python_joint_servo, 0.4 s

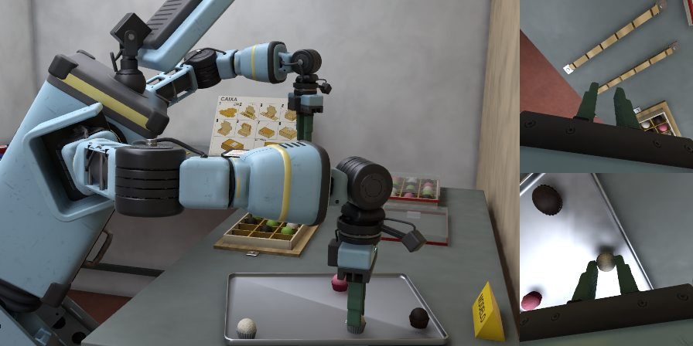R joints 141 74 -113 85 -84 86 34, 499 -540 34, 0 0 -100, -41 -91 0, 28. L joints 151 40 -113 76 -67 93 53, 590 305 172, 0 0 -100, 35 -94 0, 25. Torso joints 347. Base. Camera 221 -1430 458, 14 97 -22, 99 -14 1
right.servo_j([2.464, 1.283, -1.977, 1.479, -1.466, 1.509, 0.592])
right.gripper.move(0.028)
left.servo_j([2.639, 0.696, -1.975, 1.330, -1.175, 1.620, 0.922])
left.gripper.move(0.025)
torso.move(0.347)
base.move(0.000, 0.000, 0.000)

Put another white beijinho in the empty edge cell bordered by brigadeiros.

right.servo_j([2.472, 1.283, -1.970, 1.479, -1.465, 1.524, 0.592])
right.gripper.move(0.025)
